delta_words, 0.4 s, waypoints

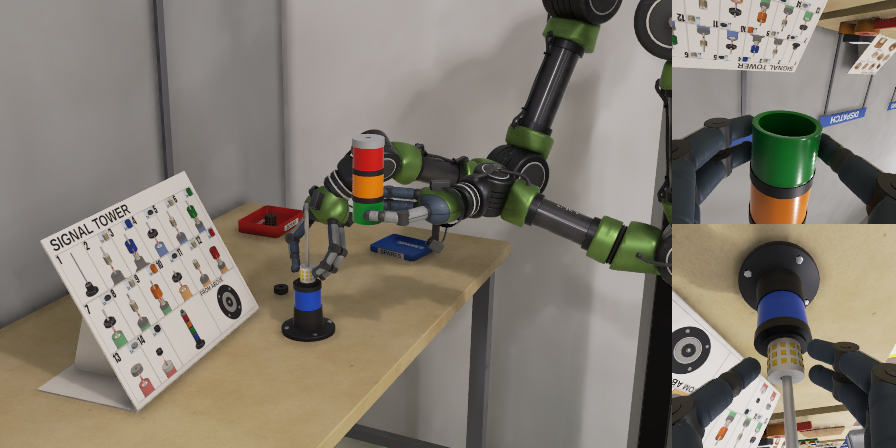R -53 621 1584, -29 86 -43, 81 -2 -58, 37, tips 0 -27 145, 12 27 146, -12 27 147. L 52 469 1453, -99 0 -15, 15 0 -99, 43, tips 0 31 145, 12 -29 146, -12 -29 146. Base. Camera 744, 0 32 95, 100 1 0

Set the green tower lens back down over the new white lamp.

R right 20 up 34 away 53 tipaway 3 ccw 2 tipright 1 open 1t500499500i500499500m500500500 L left 30 away 29 cw 3 close 15t500474492i500521494m500521494 B500500500
